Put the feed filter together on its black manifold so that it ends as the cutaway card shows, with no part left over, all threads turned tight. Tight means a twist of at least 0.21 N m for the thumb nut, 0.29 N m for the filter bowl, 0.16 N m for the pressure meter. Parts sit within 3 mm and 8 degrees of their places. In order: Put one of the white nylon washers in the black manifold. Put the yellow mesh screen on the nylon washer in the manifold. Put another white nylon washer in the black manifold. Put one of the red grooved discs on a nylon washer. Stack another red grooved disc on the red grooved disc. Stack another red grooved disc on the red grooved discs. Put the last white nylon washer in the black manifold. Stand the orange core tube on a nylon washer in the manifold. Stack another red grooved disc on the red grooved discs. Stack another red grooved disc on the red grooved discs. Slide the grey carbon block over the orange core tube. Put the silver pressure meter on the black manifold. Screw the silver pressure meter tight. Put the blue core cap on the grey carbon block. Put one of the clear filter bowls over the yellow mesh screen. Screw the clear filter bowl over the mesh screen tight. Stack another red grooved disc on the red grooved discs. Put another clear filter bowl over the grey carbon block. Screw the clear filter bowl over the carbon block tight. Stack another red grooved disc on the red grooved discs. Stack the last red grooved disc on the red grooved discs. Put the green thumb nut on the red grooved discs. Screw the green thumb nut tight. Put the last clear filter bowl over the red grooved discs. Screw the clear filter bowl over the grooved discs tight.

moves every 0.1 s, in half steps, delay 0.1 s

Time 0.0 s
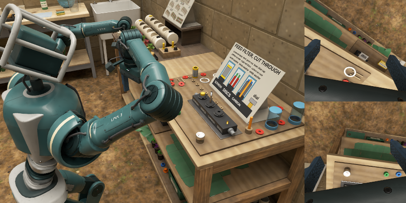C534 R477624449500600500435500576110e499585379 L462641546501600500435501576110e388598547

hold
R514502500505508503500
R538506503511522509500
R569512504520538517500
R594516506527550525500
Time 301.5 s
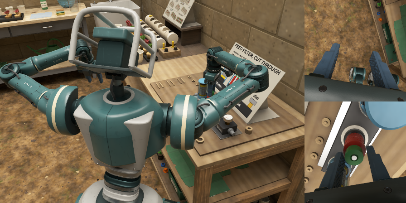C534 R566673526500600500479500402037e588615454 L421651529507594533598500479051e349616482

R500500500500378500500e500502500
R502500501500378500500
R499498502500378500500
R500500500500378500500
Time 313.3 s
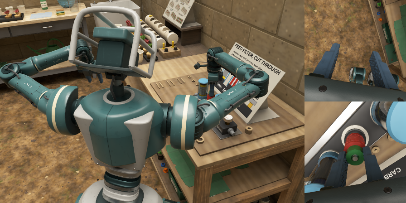C534 R566673526500600500553500585026e589620454 L421651529507594533598500479051e349616482

R497500501502622501500
R497500501502620501500
R497500501500622500500
R497502501500622500500
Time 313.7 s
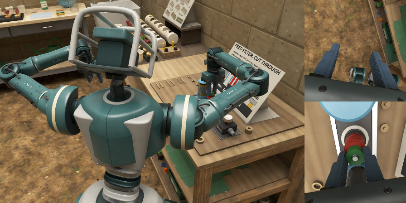C534 R566673526500600500597500524026e588618454 L421651529507594533598500479051e349616482

R497502501500622500500
R497502501500624500500e498490499
R497502501500622500500
R497502501500622500500
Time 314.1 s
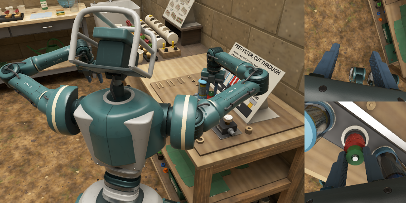C534 R566674526500600500580499440026e588617455 L421651529507594533598500479051e349616482

R497502501500622500500
R498502499500622500500
R498502499500622500500e499490497
R498502499500622500500
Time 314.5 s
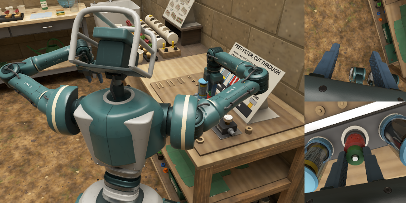C534 R566674526500600499505499400026e588616455 L421651529507594533598500479051e349616482

R498502499500622500500
R498502499500622500500
R498502499500614500500
R498502499500572500500e498492499
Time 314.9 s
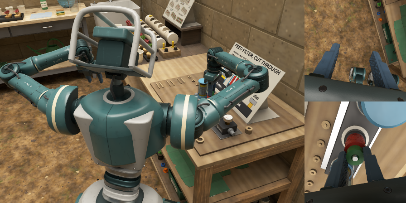C534 R566674526500600500422499437026e588615454 L421651529507594533598500479051e349616482

R498502499500528500500
hold
hold
R497502498500500500511
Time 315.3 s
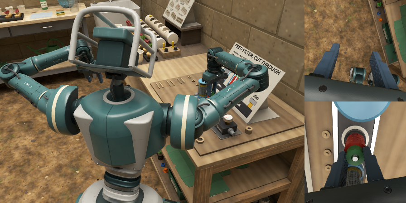C534 R566674526500600500419500441026e587614454 L421651529507594533598500479051e349616482

hold
R500500500
hold
R500500500500492500500
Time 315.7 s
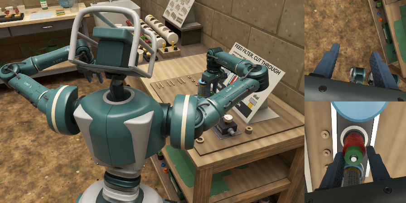C534 R566674526500600500419500441037e587614454 L421651529507594533598500479051e349616482

R500500500500454500500
R500500500501412498500
R502500501501390498500
R500500500500386500500
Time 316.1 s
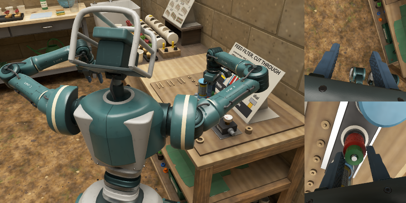C534 R566674526500600500469500405037e588615454 L421651529507594533598500479051e349616482

R500500500500386500500
R500500500500386500500e500502500
R500500500500384500500
R500500500500384500500
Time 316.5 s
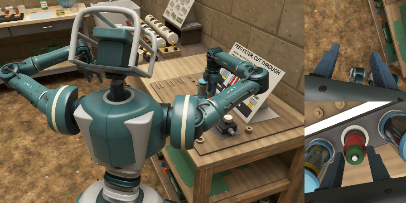C534 R566674526500600500540500408037e588616454 L421651529507594533598500479051e349616482

R500500500500386500500
R500500500500386500500
R500500500500386500500e501502498
R500500500500384500500
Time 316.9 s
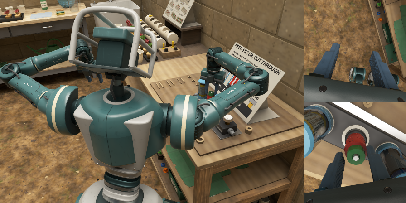C534 R566674526500600500594500467037e588618454 L421651529507594533598500479051e349616482

R500500500500384500500
R500500500500386500500
R500500500500386500500
R500500500502386501500e501498498
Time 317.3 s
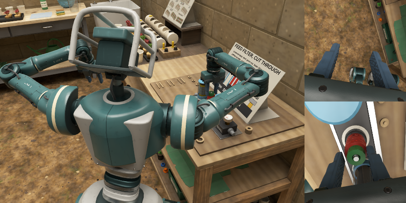C534 R566674526500600500588500547037e588619455 L421651529507594533598500479051e349616482

R500500500502386501500
R500500500500386500500
R500500500500386500500
R499500502500384500500
